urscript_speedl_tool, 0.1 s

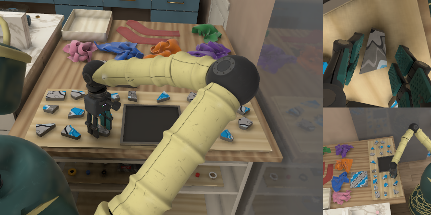R -179 757 858, -1 100 0, -62 0 -79, 50. Base. Camera 1615, 4 60 80, 100 -6 0

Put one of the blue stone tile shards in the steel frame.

speedl(in_tool([0.000, 0.000, 0.000, 0.00, 0.00, 0.00]), a=5)
rq_move(192)
set_base([0.000, 0.000, 0.00])
